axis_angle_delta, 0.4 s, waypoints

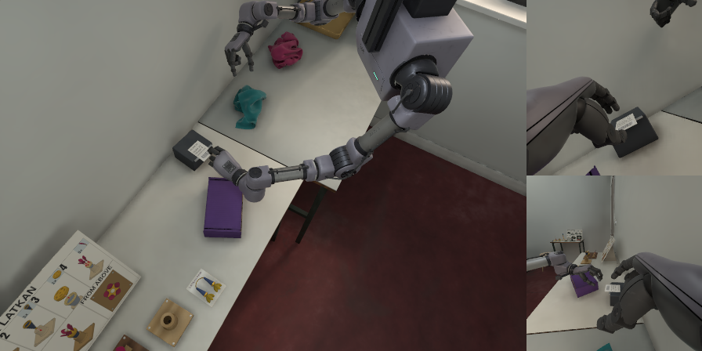R 448 -227 290, -9 65 -76, 87 42 26, 51, tips 15 1 124, 25 91 125, 5 43 74, -11 40 66, -27 37 60. L 588 34 118, 34 -65 -68, -46 52 -72, 39, tips 15 -20 125, 23 -72 126, 5 -76 125, -11 -40 66, -27 -37 59. Base. Camera 645 742 1243, -16 -46 -87, -97 21 7

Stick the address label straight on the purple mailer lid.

right position: 0.0 0.0 0.0; gripper: 5.1; thumb: 0.0 0.0 0.0; index: 0.0 0.0 0.0; middle: 0.0 0.0 0.0; ring: 0.0 0.0 0.0; little: 0.0 0.0 -0.1
left position: 0.3 -0.5 -1.5; rotation: 0.99 -0.02 0.13 0.1; gripper: 2.4; thumb: 0.1 -1.0 -0.2; index: 0.0 0.7 -0.1; middle: 0.0 0.9 -0.1; ring: 0.0 0.0 -0.1; little: 0.0 0.0 0.0
base: 0.0 0.0 0.0
